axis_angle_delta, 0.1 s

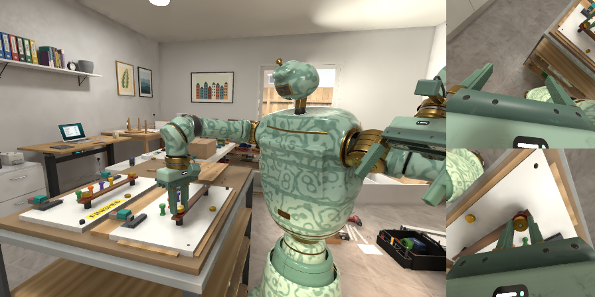R 572 -46 88, 0 1 -100, 95 30 0, 29. L 369 372 254, 54 -22 -81, -38 -92 -1, 110. Base. Camera 809 489 376, -57 -80 -20, -81 58 2

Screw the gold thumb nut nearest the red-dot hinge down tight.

right position: 0.0 -0.2 0.0; rotation: -0.01 0.02 -1.00 28.7; gripper: 0.0
left position: 0.0 0.0 0.0
base: 0.0 0.0 0.0
